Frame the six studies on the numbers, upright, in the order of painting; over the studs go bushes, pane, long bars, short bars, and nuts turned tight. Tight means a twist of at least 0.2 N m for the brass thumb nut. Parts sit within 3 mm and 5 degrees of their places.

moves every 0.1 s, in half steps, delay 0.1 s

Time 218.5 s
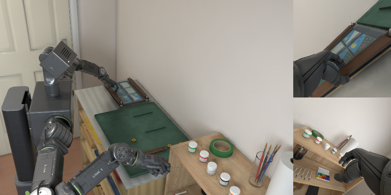C531 R527707460542591505590458511029t513519605i520560605m505560605r492534555l482532550e432697408 L453776724500600499412500452028t512480604i521440606m506440605r492464548l483467544e393695664

L499476497t500501500r500501501l500500501
L505454487501502498500m499500500r500501504l500500502
L513432471501508498500r500501503l500501503
L532432439500516500500
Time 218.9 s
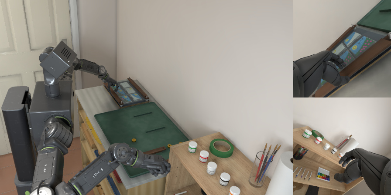C531 R527707460542591505590458511029t513519605i520560605m505560605r492534555l482532550e432697408 L453772723500600499412500452028t512481604i521440606m506440605r492465550l482467546e391694663

L554448405500526500500r500500502
L570472373500534500500l500500501
L582486354500540500500l500500502
L587494345500542500500r500500502
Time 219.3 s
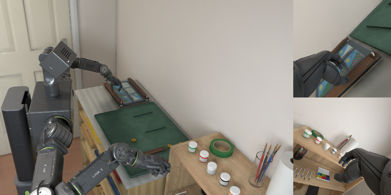C531 R527707460542591505590458511029t513519605i520560605m505560605r492534555l482532550e432697408 L463764706500600500406500467028t512481604i521440606m505440605r492465552l482468548e384691662

L589496341500542500500
L588500339498542499500r500500502l500500501
L590500338498544499500
L590500338498544499500
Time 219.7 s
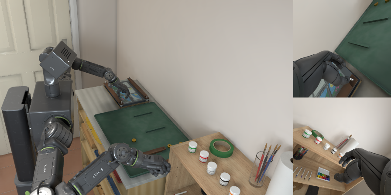C531 R527707460542591505590458511029t513519605i520560605m505560605r492534555l482532550e432697408 L478764681500600500401500489028t512481604i521440606m505440605r492465554l482468549e388691663

L590498338498544499500r500501501
L588498339498544499500
L588498339498542499500e591516503
L587498341498542499500
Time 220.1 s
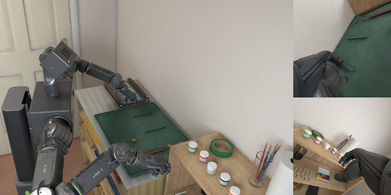C531 R527707460542591505590458511029t513519605i520560605m505560605r492534555l482532550e432697408 L491764659499600500401499510028t512481604i521440606m505440605r492466555l482468550e397694664

L589498341500542500500
L589498341501544498500
L589498341501544498500
L587498341499542497500e628520461
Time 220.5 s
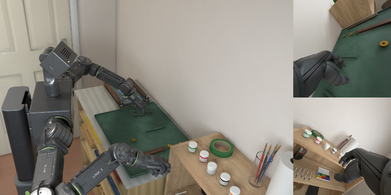C531 R527707460542591505590458511029t513519605i520560605m505560605r492534555l482532550e432697408 L507764631500600500407499536028t512481604i521440606m505440605r492466555l482468550e418697662

L587498341498542499500e633516450
L587498341498542499500e635512438
L588498343500542500500
L588498343501542498500
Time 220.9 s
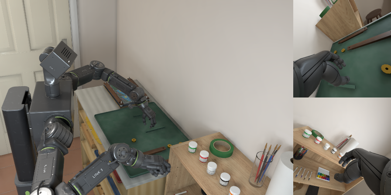C531 R527707460542591505590458510029t513519605i520560605m505560605r492534555l482532550e432698408 L521764606499600500417499557028t512481604i521440606m505440605r492466555l482468550e440700653

L589498341501542498500
L587498341499542497500
L587498341499542497500
L585504346499542497500e602528351
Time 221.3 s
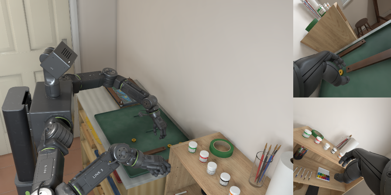C531 R527707460542591505590458511029t513519605i520560605m505560605r492534555l482532550e432698408 L534764585499600500431499572028t512481604i521440606m505440605r492466555l482468550e455703641

L581516355499540497500e591530336
L566530379499532497500
L544544414499522497500
L525542452501512498500
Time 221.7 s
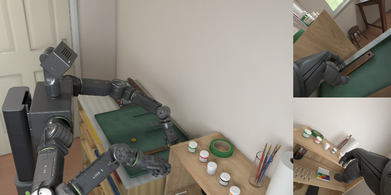C531 R527707459541591505590458510029t513519605i520560605m505560605r492534555l482532550e432698408 L548768561499600500448500586028t512481604i521440606m505440605r492466555l482468550e472709612

L510532480
hold
hold
hold
